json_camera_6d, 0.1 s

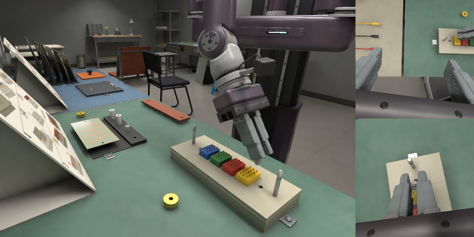R 154 60 405, 33 93 -13, -82 22 -53, 12. L 393 -122 232, -52 85 6, -47 -35 81, 94. Base. Camera 324, 2 -92 -39
{"right": {"position": [0.154, 0.060, 0.405], "rotation": [0.464, -0.285, -0.839, -0.821, 0.217, -0.528], "gripper": 0.012}, "left": {"position": [0.393, -0.122, 0.232], "rotation": [-0.712, -0.392, -0.583, -0.473, -0.347, 0.810], "gripper": 0.094}, "base": [0.000, 0.000, 0.000]}

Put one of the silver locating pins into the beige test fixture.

{"right": {"position": [0.164, 0.083, 0.405], "rotation": [0.482, -0.295, -0.825, -0.806, 0.221, -0.549], "gripper": 0.007}, "left": {"position": [0.393, -0.123, 0.232], "rotation": [-0.712, -0.392, -0.583, -0.472, -0.347, 0.810], "gripper": 0.094}, "base": [0.000, 0.000, 0.000]}
